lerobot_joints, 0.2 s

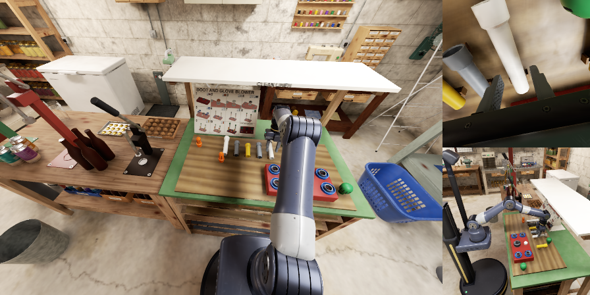R joints 6 67 41 -1 87 -6, 633 -66 57, -26 0 -97, 0 -100 0, 44. Torso joints 518. Base. Camera 21 162 703, 68 8 -73, 11 -99 0
{"j1.pos": 6.1, "j2.pos": 66.6, "j3.pos": 41.2, "j4.pos": -1.4, "j5.pos": 87.0, "j6.pos": -5.5, "grip.pos": 40, "t1.pos": 517.7, "forward.pos": 0.0, "left.pos": 0.0, "turn_left.pos": 0.0}

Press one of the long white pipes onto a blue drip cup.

{"j1.pos": 6.1, "j2.pos": 66.9, "j3.pos": 43.9, "j4.pos": -1.4, "j5.pos": 83.9, "j6.pos": -5.5, "grip.pos": 40, "t1.pos": 517.8, "forward.pos": 0.1, "left.pos": 0.0, "turn_left.pos": 0.0}
